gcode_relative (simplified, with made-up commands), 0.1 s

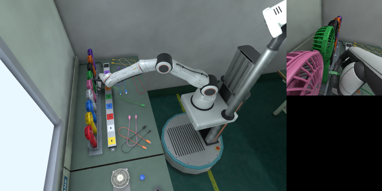R 818 -398 59, 46 -11 -88, -17 -98 3, 0, tips 23 52 154, 28 80 156, 9 64 89, -14 61 79, -31 59 72. Base. Camera 675 661 1137, -15 -62 -77, -97 24 -1

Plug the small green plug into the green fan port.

G91 G1 X-0.3 Y0.1 Z-0.2 A1.3 B-0.3 C-0.1 S0.0
